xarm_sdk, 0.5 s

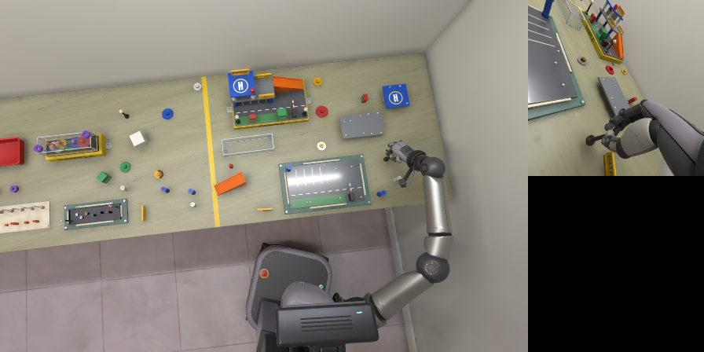R 631 -195 89, 0 0 -100, 75 67 0, 6, tips 13 29 104, 20 46 105, 5 49 105, -8 34 53. Base. Camera 265 185 1319, 16 4 -99, 22 -98 0
arm.set_servo_cartesian([630.8, -194.7, 89.2, -179.9, 0.0, 131.8])
arm.set_gripper_position(67)
arm.move_thumb(12.9, 28.6, 103.9)
arm.move_index(20.2, 46.4, 105.1)
arm.move_middle(5.0, 48.9, 104.9)
arm.move_ring(-8.3, 34.2, 52.6)
base.move(0.0, 0.0, 0.0)

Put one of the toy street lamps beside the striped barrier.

arm.set_servo_cartesian([522.2, -152.5, 125.8, -180.5, 0.4, 131.7])
arm.set_gripper_position(0)
arm.move_thumb(13.4, 37.5, 100.8)
arm.move_index(19.0, 41.5, 103.8)
arm.move_middle(4.9, 44.3, 102.8)
arm.move_ring(-8.3, 34.2, 48.9)
base.move(-0.1, -0.1, 0.0)
